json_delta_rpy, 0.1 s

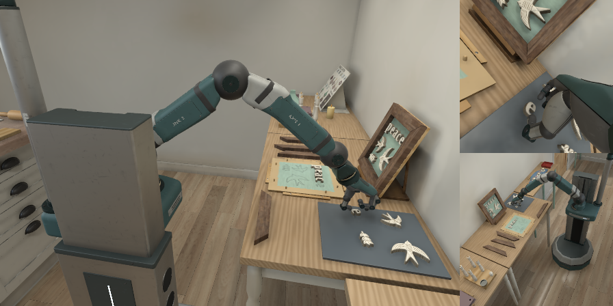R 201 -658 881, 0 0 -100, 18 -98 0, 24, tips 16 20 107, 16 75 108, 6 44 74. Base. Camera -610 -399 1432, 89 17 -42, 19 -98 1

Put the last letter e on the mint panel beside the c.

{"arm": {"position": {"x": 0.4, "y": 0.2, "z": -4.7}}}
